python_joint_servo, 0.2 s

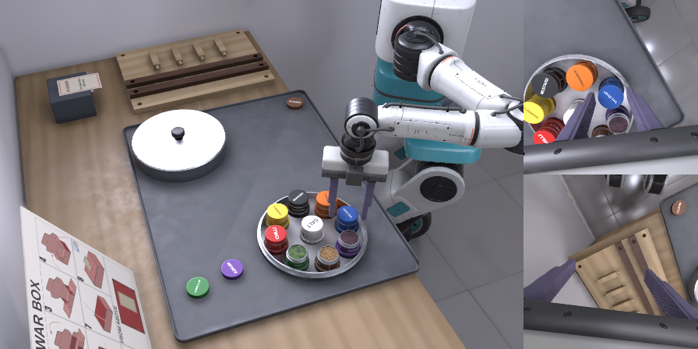R joints 125 17 -107 67 -57 98 -133, 514 -107 253, 0 0 -100, 0 100 0, 128. L joints 86 136 -83 130 95 -91 91, 137 521 58, 0 0 -100, -99 -12 0, 58. Torso joints 268. Base. Camera 100 1378 983, 19 -69 -69, -97 -25 -1
right.servo_j([2.176, 0.296, -1.867, 1.172, -1.002, 1.707, -2.314])
right.gripper.move(0.128)
left.servo_j([1.498, 2.381, -1.455, 2.275, 1.651, -1.583, 1.584])
left.gripper.move(0.058)
torso.move(0.268)
base.move(0.000, 0.000, 0.000)

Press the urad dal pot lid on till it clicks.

left.servo_j([1.493, 2.380, -1.418, 2.271, 1.675, -1.607, 1.584])
left.gripper.move(0.024)
